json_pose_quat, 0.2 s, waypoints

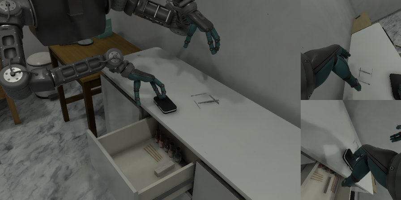R 494 124 252, 54 -3 -84, 16 98 7, 85, tips 15 -4 124, 19 95 127, 4 97 126, -12 97 121. L 555 313 453, 4 -1 -100, -91 -41 -3, 96, tips 15 12 123, 21 -106 124, 4 -106 125, -13 -107 122. Camera 1315 -417 906, -69 46 -56, 55 83 0
{"right": {"position": [0.494, 0.124, 0.252], "rotation": [0.283, 0.089, 0.955, 0.009], "gripper": 0.085, "thumb": [0.015, -0.004, 0.124], "index": [0.019, 0.095, 0.127], "middle": [0.004, 0.097, 0.126], "ring": [-0.012, 0.097, 0.121]}, "left": {"position": [0.555, 0.313, 0.453], "rotation": [0.004, -0.838, 0.545, -0.019], "gripper": 0.096, "thumb": [0.015, 0.012, 0.123], "index": [0.021, -0.106, 0.124], "middle": [0.004, -0.106, 0.125], "ring": [-0.013, -0.107, 0.122]}}

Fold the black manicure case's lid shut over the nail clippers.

{"right": {"position": [0.493, 0.123, 0.249], "rotation": [0.287, 0.089, 0.954, -0.001], "index": [0.021, 0.099, 0.125], "ring": [-0.012, 0.098, 0.121]}}
